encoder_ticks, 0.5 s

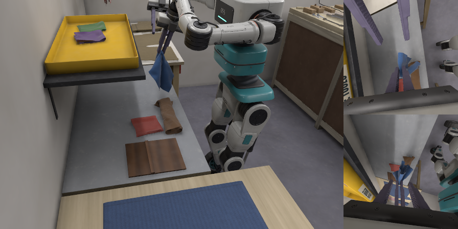R joints 87 69 -68 120 -64 69 -41, 408 -140 343, 14 65 -75, -99 2 -17, 55. L joints 91 12 -76 108 77 -96 1, 423 -43 285, 30 -15 -94, -95 2 -31, 12. Torso joints 404. Base. Camera 657 1172 756, -19 -80 -56, -97 22 1
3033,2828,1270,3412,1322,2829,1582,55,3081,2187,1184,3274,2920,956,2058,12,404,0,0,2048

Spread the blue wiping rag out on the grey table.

2988,2782,1229,3424,1242,2757,1609,55,3082,2187,1185,3274,2922,955,2057,6,403,0,0,2048
